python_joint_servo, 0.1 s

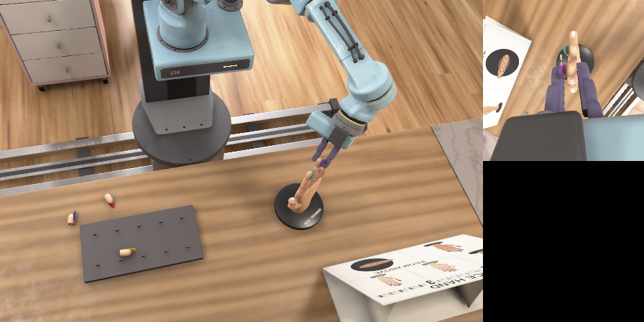R joints -39 51 -31 53 -33 81 50, 717 207 270, 37 -43 -82, -76 -64 -1, 15. Torso joints 498. Base. Camera 1141 -175 1129, -46 20 -87, 23 97 10
arm.servo_j([-0.678, 0.885, -0.540, 0.924, -0.571, 1.407, 0.880])
arm.gripper.move(0.015)
torso.move(0.498)
base.move(0.000, 0.000, 0.000)

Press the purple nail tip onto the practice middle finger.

arm.servo_j([-0.679, 0.886, -0.534, 0.947, -0.567, 1.376, 0.883])
arm.gripper.move(0.000)
